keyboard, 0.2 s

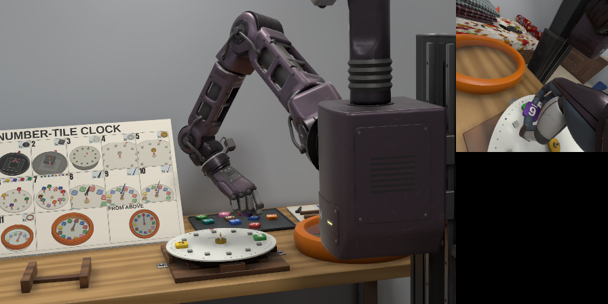R 29 414 1573, 20 96 17, 64 0 -77, 12, tips 15 22 90, 14 55 92, 5 38 53, -8 35 47, -18 35 43. Base. Camera 1276, -1 17 99, 100 4 0

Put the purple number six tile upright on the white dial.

> a17 f2 s45 e10 x12
